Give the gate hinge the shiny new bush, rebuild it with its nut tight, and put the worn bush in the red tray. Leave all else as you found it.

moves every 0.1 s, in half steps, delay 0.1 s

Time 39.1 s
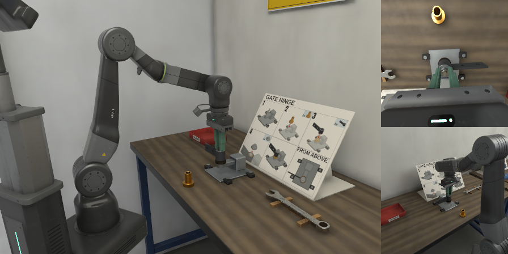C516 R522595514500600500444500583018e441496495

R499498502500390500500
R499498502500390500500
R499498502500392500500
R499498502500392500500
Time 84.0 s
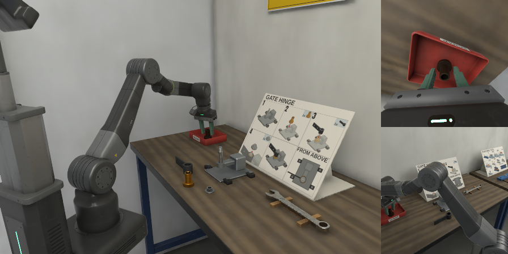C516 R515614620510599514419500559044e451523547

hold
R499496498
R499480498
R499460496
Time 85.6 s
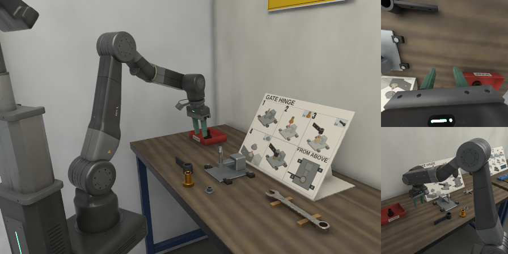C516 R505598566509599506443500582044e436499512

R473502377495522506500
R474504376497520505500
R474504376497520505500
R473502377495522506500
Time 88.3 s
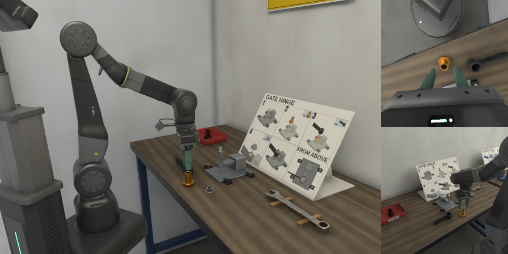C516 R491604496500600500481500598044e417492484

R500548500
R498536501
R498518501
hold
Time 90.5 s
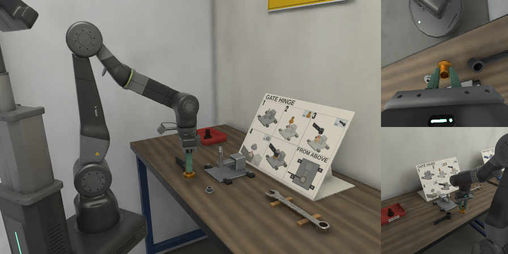C516 R493604497500600500485500599023e419492484

R565430537500540500500
R571432542500544500500
R573432543500546500500
R571436542500546500500
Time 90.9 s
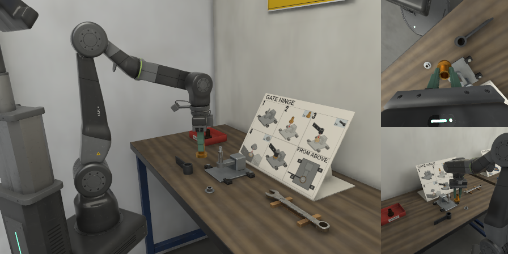C516 R506589505500600500514500599023e424492487

R565460537500542500500
R555488532499536498500
R533510520499522498500
R510520507
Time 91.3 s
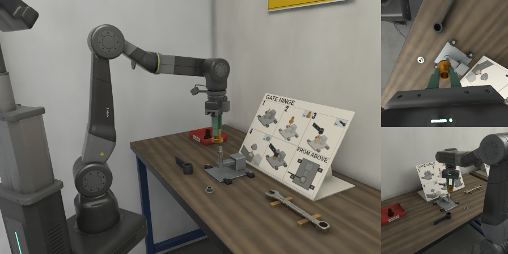C516 R522580514500600499546501589023e436495493

R498514501
R498504499
hold
hold
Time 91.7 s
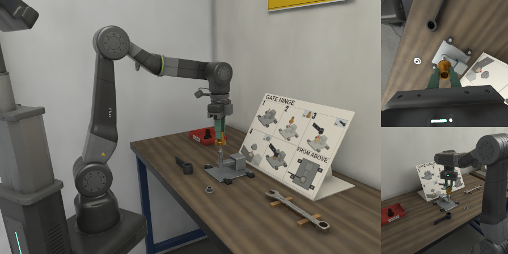C516 R522583515500600500547500588023e437495493

hold
hold
R496496499
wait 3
R498510499
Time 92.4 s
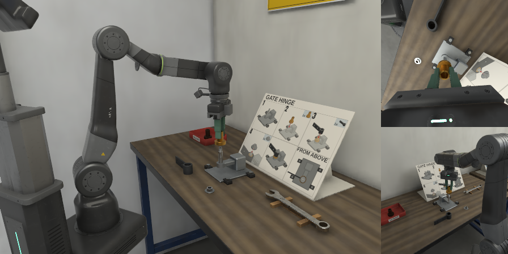C516 R522583515500600500547500588023e437495493

R498522499
R498530499
R498534501
R496538501
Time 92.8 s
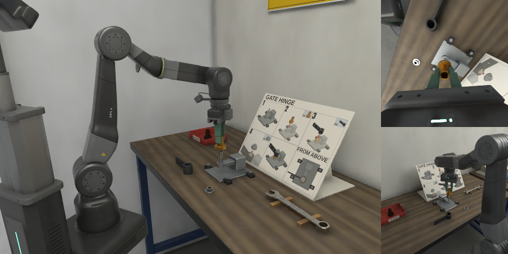C516 R522590514500600500547500588023e439496494

R496540501
R498542499
R498540499502500499500
R498532499
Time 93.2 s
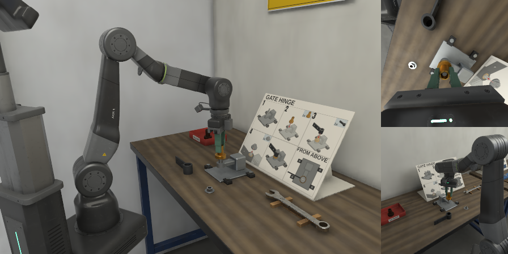C516 R522598515500600500547500588023e441497495

R498518499
R496506499
hold
hold
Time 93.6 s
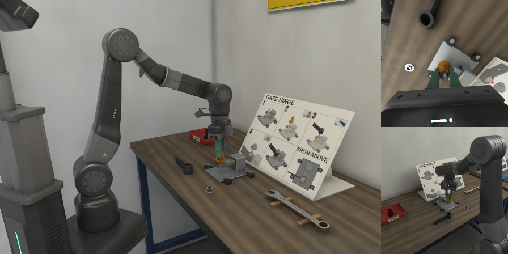C516 R522602515501600500547499588023e443497496

R498500499500500500521
hold
hold
hold
R498496501
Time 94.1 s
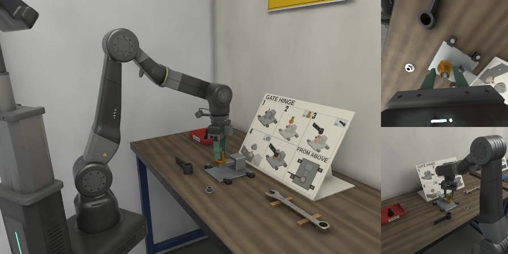C516 R522602514500600500547499588044e443497496

R498482501
R498466501
R496442501
R490430503500504500512
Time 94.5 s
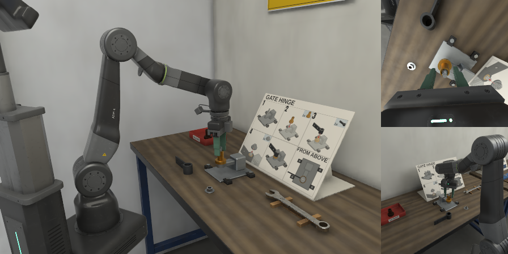C516 R522597514500600500547499588044e442497495

R464452506498520501500
R436488515498536501500
R414526521500546500500
R408550520500552500500
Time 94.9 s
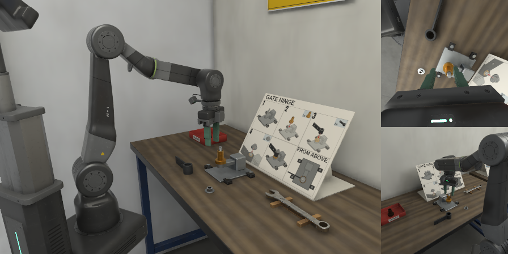C516 R510592517500600500566500575056e430494492

R410558520500552500500
R418554518502546501500
R437540514502534501500
R461526509500522500500
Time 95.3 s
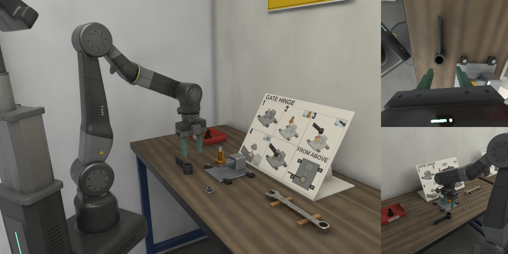C516 R494602521500600500586500551056e424493490

R482512503500512500500
R494502500
hold
hold
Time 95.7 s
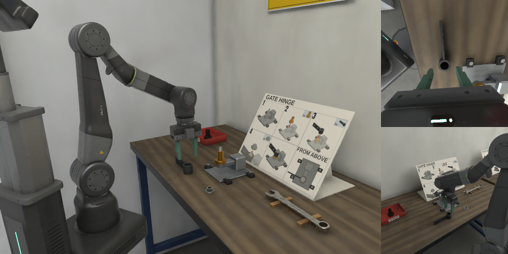C516 R490604521500600500590500544056e422492489

hold
hold
hold
R501500502
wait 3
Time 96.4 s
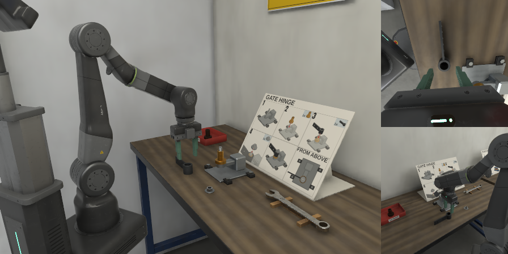C516 R491605521500600500590500544056e422492490

R500514500
R500528500
R498542501
R498548501
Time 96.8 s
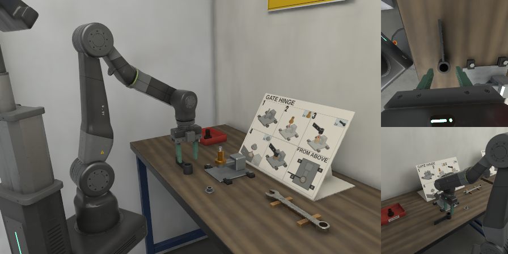C516 R491610522500600500590500544056e425493492

R498544501
R498532501
R500516500
hold
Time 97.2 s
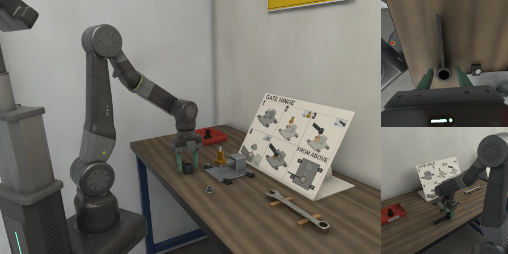C516 R491617522500600500590500544056e430494496

hold
R498500499500500500460
R498500499500500500460
R498500501500500500460
R500498500500500500460
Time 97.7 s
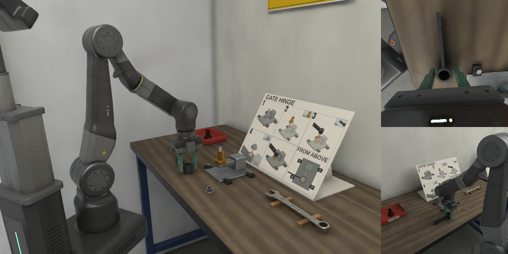C516 R491618521500600500590500544038e430494496

R500498500500500500490
R500498500500500500490
R498498501500502500490
hold
hold
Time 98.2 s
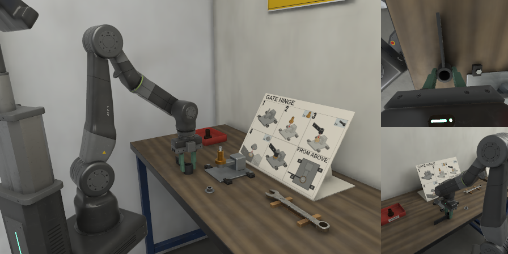C516 R491618522500600500590500543036e430494496

hold
hold
R500484500
R502464499
R512440497
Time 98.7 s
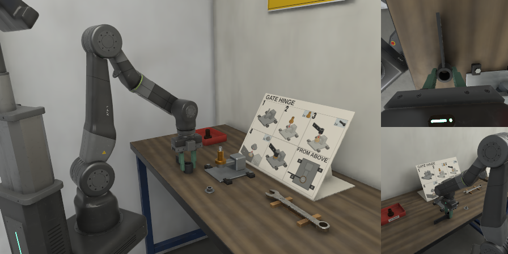C516 R491616522500600500590500543036e429494495

R527420494
R550414487502498499500
R572416483
R584420480502500501500
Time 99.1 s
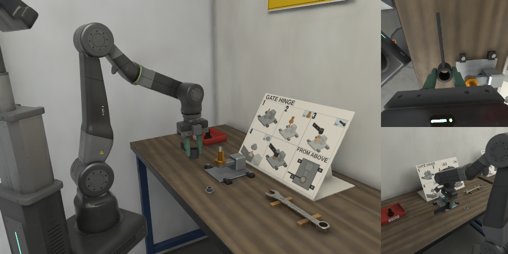C516 R501597519500600501590500544036e426493491

R586424479
R584440480
R576462482500500500500
R547494489
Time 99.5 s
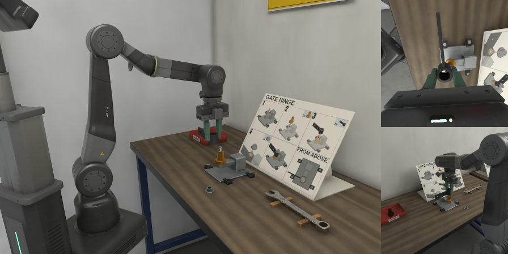C516 R518585516499600501590500544036e433494492

R515520496
R498518501
hold
hold
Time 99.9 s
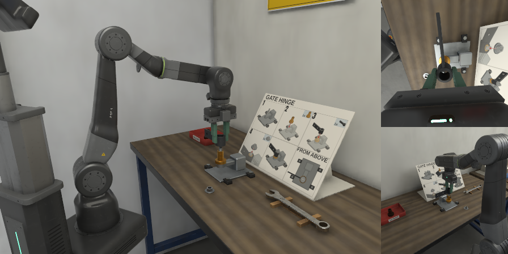C516 R522587515499600501590500544036e438496494

hold
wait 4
R496510499
R496522499
R498524501
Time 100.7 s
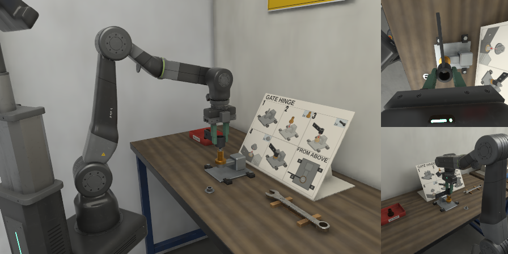C516 R522589515499600501590500544036e438496494

R498522501502500499500
R498522501
R496522499
R498526501
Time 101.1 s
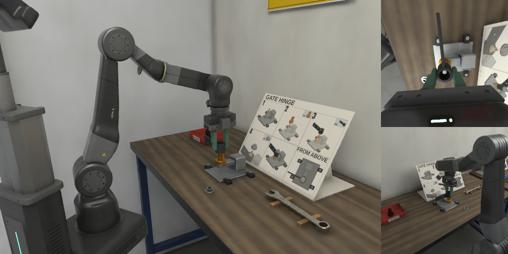C516 R522595515499600502590500544036e440496495

R498530501
R498526501
R496516499
R496506501
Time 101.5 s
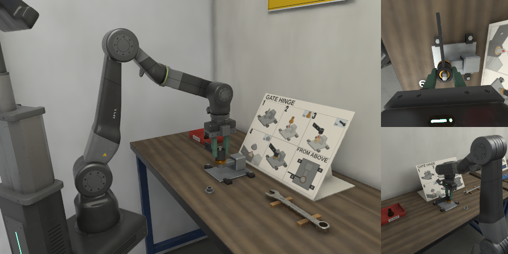C516 R522602515499600502590500544036e443497496

R498500501
hold
hold
R498498499500500500517
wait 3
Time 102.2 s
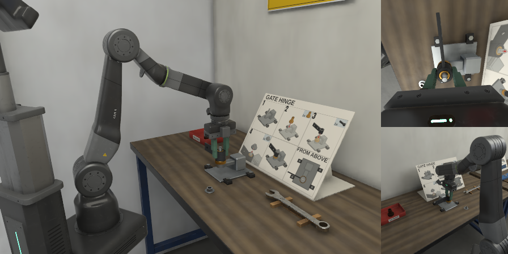C516 R522602515499600502590500544036e444498496

hold
hold
hold
R498486501
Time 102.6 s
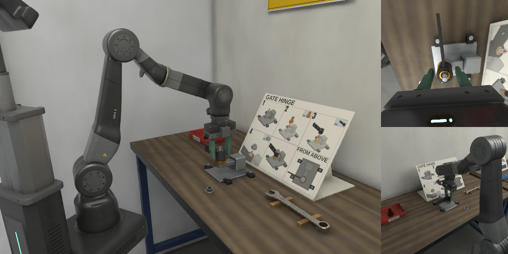C516 R522602515499600502590500544053e444498496

R498468501
R496446501
R495430497500496500482
R490438480500474500500
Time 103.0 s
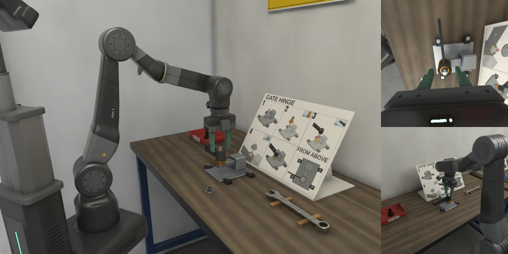C516 R521592515499600502589500545053e439496494

R483458461500448500500
R476492447500424500500
R473518435498408499500
R472532431498402499500
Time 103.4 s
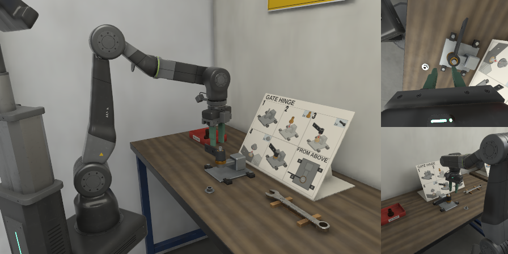C516 R518588506499600502562499579035e435494491

R470534432499400498500
R470536434499402498500
R471540436499406498500
R477552448498424499500
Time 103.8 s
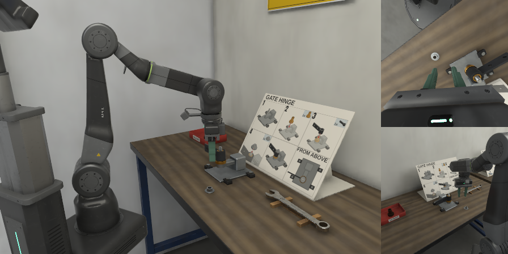C516 R511597489500600501484499599035e431493486

R483560463498446501500
R490552480498470501500
R496536493500488500500
R498518501
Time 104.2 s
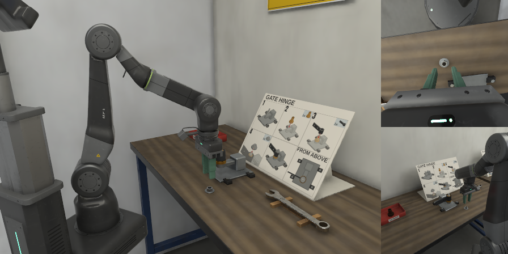C516 R509607484500600500459500591035e434494486

hold
hold
hold
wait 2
R498510501
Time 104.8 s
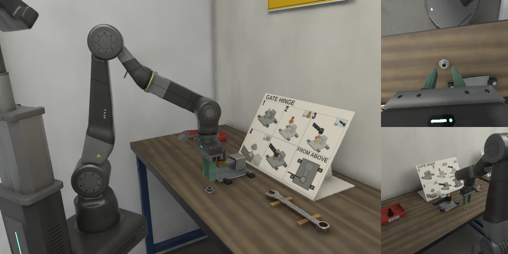C516 R509609484500600500459499591035e436494486

R498524501
R500536500
R500544500
R498540501
